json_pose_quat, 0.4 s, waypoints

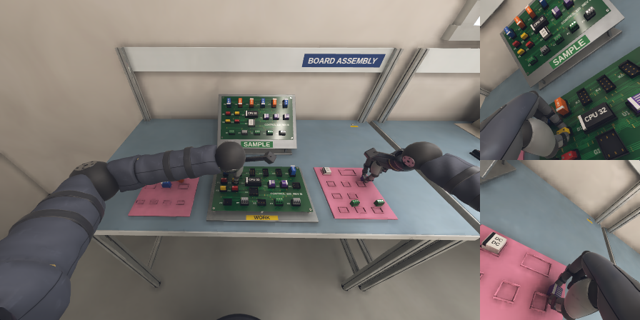R 639 -398 24, 0 0 -100, 100 -8 0, 6, tips 15 31 125, 16 60 127, 7 44 74, -10 40 66, -22 39 59. L 546 80 46, 0 0 -100, -98 -20 0, 0, tips 14 -37 124, 16 -54 126, 6 -45 63, -10 -43 56, -22 -42 51. Base. Camera 132 11 516, 73 10 -67, 13 -99 0
{"right": {"position": [0.639, -0.398, 0.024], "rotation": [0.002, 0.736, 0.677, 0.000], "gripper": 0.006, "thumb": [0.015, 0.031, 0.125], "index": [0.016, 0.060, 0.127], "middle": [0.007, 0.044, 0.074], "ring": [-0.010, 0.040, 0.066], "little": [-0.022, 0.039, 0.059]}, "left": {"position": [0.546, 0.080, 0.046], "rotation": [0.001, -0.774, 0.633, -0.002], "gripper": 0.000, "thumb": [0.014, -0.037, 0.124], "index": [0.016, -0.054, 0.126], "middle": [0.006, -0.045, 0.063], "ring": [-0.010, -0.043, 0.056], "little": [-0.022, -0.042, 0.051]}, "base": [0.000, 0.000, 0.000]}

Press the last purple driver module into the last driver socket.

{"right": {"position": [0.639, -0.399, 0.023], "rotation": [0.001, 0.736, 0.677, 0.000], "gripper": 0.001, "thumb": [0.016, 0.045, 0.120], "index": [0.018, 0.046, 0.122], "middle": [0.007, 0.044, 0.071], "ring": [-0.010, 0.041, 0.063], "little": [-0.021, 0.040, 0.056]}, "left": {"position": [0.546, 0.081, 0.048], "rotation": [0.000, -0.774, 0.634, 0.000], "thumb": [0.017, -0.049, 0.120], "index": [0.018, -0.041, 0.121], "ring": [-0.010, -0.042, 0.056], "little": [-0.022, -0.041, 0.051]}, "base": [0.000, 0.000, 0.001]}
